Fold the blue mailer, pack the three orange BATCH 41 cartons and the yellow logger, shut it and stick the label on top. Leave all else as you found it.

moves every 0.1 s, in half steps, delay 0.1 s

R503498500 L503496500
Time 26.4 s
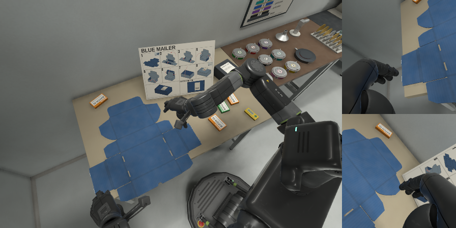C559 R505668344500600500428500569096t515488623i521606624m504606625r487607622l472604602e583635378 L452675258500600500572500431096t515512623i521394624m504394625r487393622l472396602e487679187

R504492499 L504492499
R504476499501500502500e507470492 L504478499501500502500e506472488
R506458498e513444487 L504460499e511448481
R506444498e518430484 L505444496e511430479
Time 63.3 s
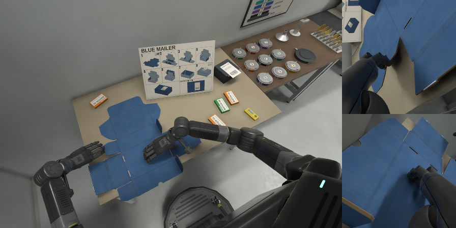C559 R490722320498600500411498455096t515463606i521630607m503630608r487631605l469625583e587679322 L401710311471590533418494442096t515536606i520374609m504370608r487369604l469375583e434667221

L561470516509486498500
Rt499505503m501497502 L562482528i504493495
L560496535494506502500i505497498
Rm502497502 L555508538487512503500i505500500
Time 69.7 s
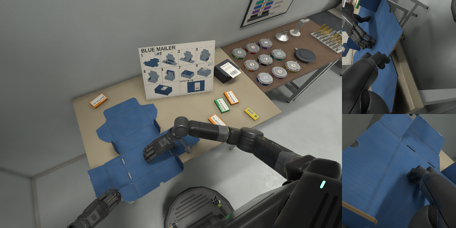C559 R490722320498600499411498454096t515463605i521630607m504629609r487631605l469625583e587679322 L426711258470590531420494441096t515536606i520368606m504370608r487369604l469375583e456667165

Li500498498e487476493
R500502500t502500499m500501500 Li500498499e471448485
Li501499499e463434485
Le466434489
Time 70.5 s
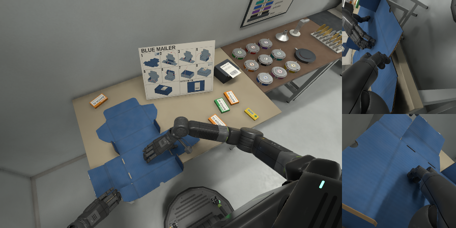C559 R489722320498600499411498454096t515463605i521630607m504631609r487631605l469625583e587679322 L427711258470590530420493441096t515536606i521369606m504370608r487369604l469375583e447651162

hold
Li500499500
Li500499500
L504498502
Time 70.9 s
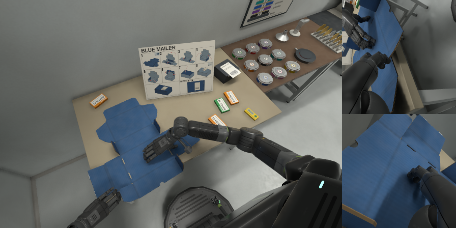C559 R489722320498600500411498454096t515463605i521630607m504631608r487631605l469625583e587679322 L427711258470590531420493441096t515536606i521370607m504370608r487369604l469375583e447651162

R503504500 L507496502500498500500i500499499
R503506500 L512494503503496500500e507498492
R503508500m500499501 L514494502503494500500
R501508502 L520490502504492499500
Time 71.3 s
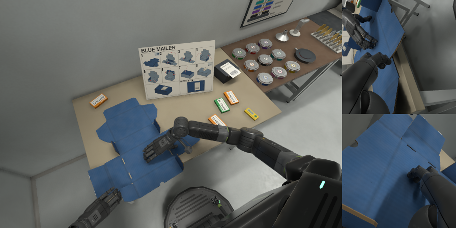C559 R490722320498600500411498454096t515463605i521630607m504631607r487631605l469625583e587679322 L428710258469590531421494439096t515536606i521372608m504370608r487369604l469375583e447651161

L535480506509484498500
L550472512510482500500i500495496
Rm500499502 L558474523i501495496
L557482534498498501500i501496497
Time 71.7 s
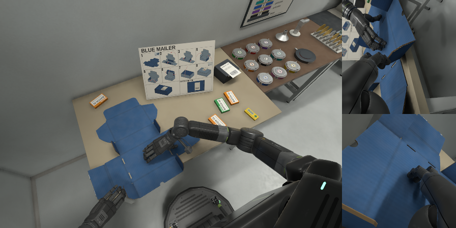C559 R489722320498600500411498454096t515463605i521630607m504631607r487631605l469625583e587679322 L435706260467588533427498431096t515536606i520370607m504370608r487369604l469375583e453653157

L553496542493508501500
L548510546488514501500
L541524546487518503500i501500500
Rt500500499 L531534539485520504500
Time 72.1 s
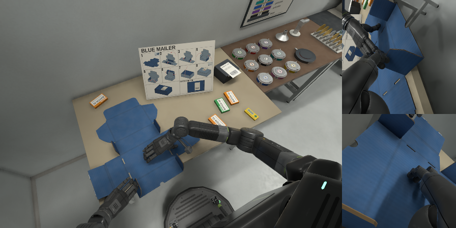C559 R489722320497600500411498454096t515463605i521630607m504631608r487631605l469625583e587679322 L445705267468589531424495435096t515536606i521368605m504370608r487369604l469375583e445650163

Rm499498501 L518542529484520505500i501501501e455498566
L510544523485518507500i501501502e485540549
Rm499498502 L507538515491512505500i501502502
Rt500501500 L505526509495508504500
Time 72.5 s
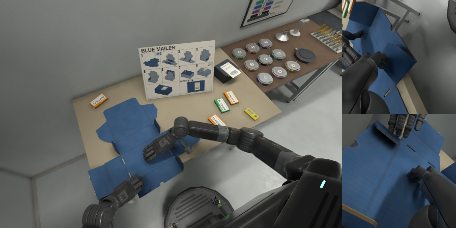C559 R489722320498600500411498454096t515463605i521630607m504631608r487631605l469625583e587679322 L449715274468591525416484448096t515536606i521368606m504370608r487369604l469375583e435650176

Rm499498502 L502514503i500503502
L501500502i501503502
R501510502 L500474500
L497442500i503503502
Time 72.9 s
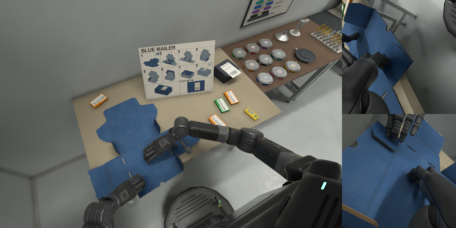C559 R489722320497600500411497454096t514463605i521630607m504631608r487631605l469625583e587679322 L450716274469592525415485450096t515536606i520369606m504370608r487369604l469375583e436653178

L493416498
L492408496e481428495
L491416495i499499499e494454489
L492436493i499498499
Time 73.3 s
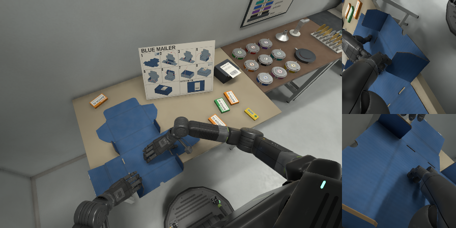C559 R489722320497600500411497454096t515463605i521630607m504631608r487631605l469625583e587679322 L448701273467591525415483450096t515536606i522372608m504370608r487369604l469375583e432641177

L494466495
hold
hold
hold
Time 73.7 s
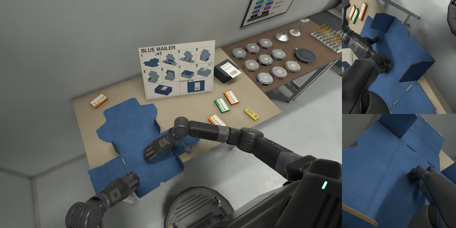C559 R489722320497600500411497454096t515463605i521630607m504631608r487631605l469625583e587679322 L447693272467591525415483450096t515536606i522370607m504370608r487369604l469375583e433640175

hold
hold
L501500504
L501502504
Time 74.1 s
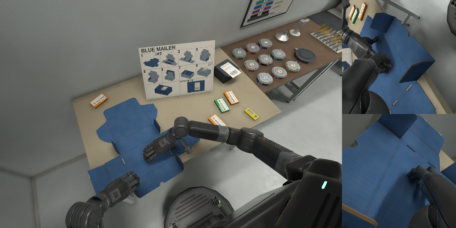C559 R489722320497600500411497454096t515463605i521630607m504631608r487631605l469625583e587679322 L447693272467591525415483450096t515536606i522370607m504370608r487369604l469375583e433639175

hold
hold
R503490500t500502501i500499501m499497502r500498501l501499501 L501498517498500497500t500499501i500502501m500501501r500501501l501501501e483476524
R503472500t500507507i500493506m500493506r500492506l502495506 L495498526495500494500t500494506i500507506m500506506r500507506l502505506e473458537
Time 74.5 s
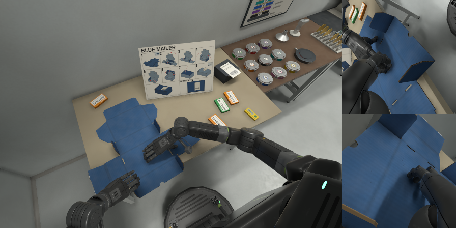C559 R489722320497600500411498454096t515463605i521630607m504631608r487631605l469625583e587679322 L447694272468591524415483450096t515536606i522370607m504370608r487369604l469375583e432639175

R501456502t501512511i500488510m500488510r500488510l503491510 L488496530494498495500t500488510i500512510m500512510r500512510l503509510e480486536
R503450500501500502500i500488509m500488509r500488509 L489496529494498495500i500511509m500512509r500512509e492528532
R504452499t500508506i500488509m500488509r500488508l501490509 L493496531495498494500t500492506i500513509m500512509r500512508l501510509e499558534
R509446495508500504500t500506503i500488507m500487507r500488508l500489509 L491496537494500492500t500495503i500513508m500512508r500512507l500511509
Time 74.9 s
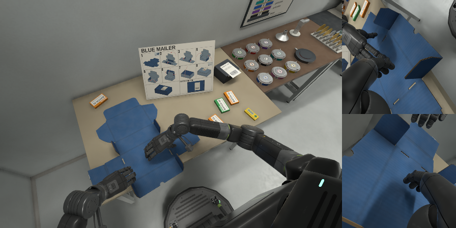C559 R490714320497600500411498454096t515474615i521618617m504617619r487618615l472616593e587677324 L445693278471594520415484450096t515525616i521382617m504382618r487382614l472384593e428637183

R518440491516498508500t500505502i500488507m500487505r500489506l500489508 L488496550491500489500t500496502i500513507m500512506r500511506l500511508
R525442486521498511500t500504502i500487504m500487502r500488503l500491506 L487496558489498489500t500496502i499514504m500513503r500510504l500510506
R529454485524498514500t500505503i500489503m500489501r500487501l500490505 L487496558487498487500t500495503i499512502m500512501r500510502l500510505
R528464483525498513500t500507504i500492501m500488500r500488500l500492504 L487496558487498487500t500492504i500509500m500512500r500511500
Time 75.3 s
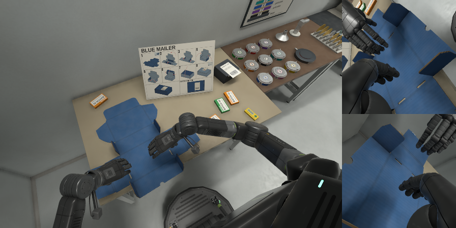C559 R493702318491599512412498453096t515481619i521601625m504601625r487603622l472603603e591675327 L442693288479597513414488450096t515519619i521400625m504398625r487396622l472398603e429653195

R528470483525498513500t500507504i500490500m500487500r500488500 L486496557489498486500t500491504i500510500m500512500r500512500l500502502
R528472483525498513500t500510503i500488500m500488500r500488500l500500501 L484498558490498487500t500488503i500512500m500512500r500512500
R529476485525498513500t500511502i500488500m500488500r500488500l501497502 L484500558489498489500t500489502i500512500m500512500r500512500
R528482483525498513500t500509501i500488500m500488500r500488500l501493503 L485502559489498489500t500491501i500512500m500512500r500512500l501502501
